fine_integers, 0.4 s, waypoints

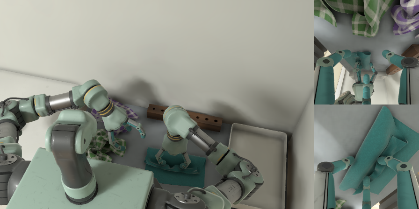R 439 -128 19, -1 0 -100, -100 -4 1, 63, tips 0 -41 146, 33 19 146, -33 19 146. L 455 38 84, 1 -50 -86, 86 44 -25, 84, tips 0 50 147, 43 -25 147, -43 -25 147. Camera -302 -239 1205, 63 15 -76, 24 -97 0
43875,-12785,1937,22569,-21758,-80,6289,0,-4135,14583,3345,1903,14551,-3335,1924,14554,45465,3838,8393,13906,24309,-6540,8373,0,5025,14686,4346,-2478,14704,-4262,-2481,14702

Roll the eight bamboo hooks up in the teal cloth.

44386,-12811,1968,22551,-21774,-89,4285,0,-3204,14489,2253,1260,14380,-2242,1333,14382,45452,3855,8408,13905,24306,-6544,8414,0,5046,14686,4303,-2468,14705,-4290,-2511,14704
